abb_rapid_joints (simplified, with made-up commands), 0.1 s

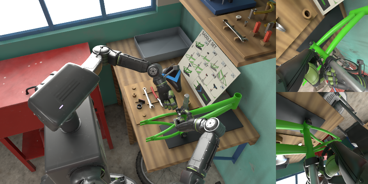R joints 60 9 -52 67 103 -88 155, 474 115 991, -9 99 -10, -60 -14 -79, 6, tips 17 32 106, 18 62 108, 6 44 63, -10 41 56, -22 42 51. L joints 63 63 -72 105 111 -48 106, 475 140 989, 1 -99 -11, -33 -11 94, 2, tips 17 -34 106, 18 -58 108, 6 -44 67, -10 -42 60, -21 -41 54. Torso joints 438. Base. Camera 153 -462 1898, 14 64 -75, 96 -28 -5
T_ROB_R: MoveAbsJ [59.7,8.9,-52.5,67.5,103.4,-88.0,155.1], v10, fine, tool0;
T_ROB_R: g_MoveTo 6.4;
T_ROB_R: Set_thumb [16.9,31.6,106.0];
T_ROB_R: Set_index [18.2,61.8,108.1];
T_ROB_R: Set_middle [6.3,44.1,62.8];
T_ROB_R: Set_ring [-9.9,41.1,56.3];
T_ROB_R: Set_little [-21.7,41.7,51.4];
T_ROB_L: MoveAbsJ [62.8,63.1,-72.3,104.8,111.3,-48.1,105.9], v10, fine, tool0;
T_ROB_L: g_MoveTo 1.8;
T_ROB_L: Set_thumb [16.9,-33.8,106.4];
T_ROB_L: Set_index [18.4,-57.5,107.6];
T_ROB_L: Set_middle [6.3,-43.7,67.0];
T_ROB_L: Set_ring [-9.8,-41.8,59.8];
T_ROB_L: Set_little [-21.2,-40.5,54.4];
Set_torso [438.2];
Set_base [0.0,0.0,0.0];

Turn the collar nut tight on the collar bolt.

T_ROB_R: MoveAbsJ [57.0,15.9,-55.7,86.8,87.4,-74.4,149.9], v800, fine, tool0;
T_ROB_R: g_MoveTo 6.1;
T_ROB_R: Set_thumb [17.0,31.5,105.8];
T_ROB_R: Set_index [18.2,61.8,108.0];
T_ROB_R: Set_middle [6.3,44.6,62.5];
T_ROB_R: Set_ring [-10.2,40.7,56.3];
T_ROB_R: Set_little [-21.0,41.0,52.2];
T_ROB_L: MoveAbsJ [62.9,63.2,-72.3,104.7,111.3,-48.2,105.9], v10, fine, tool0;
T_ROB_L: g_MoveTo 0.0;
T_ROB_L: Set_thumb [17.1,-35.0,105.5];
T_ROB_L: Set_index [19.4,-54.6,106.7];
T_ROB_L: Set_middle [6.3,-43.8,67.0];
T_ROB_L: Set_ring [-9.8,-41.8,60.6];
T_ROB_L: Set_little [-20.7,-40.5,54.6];
Set_base [0.0,0.2,0.0];
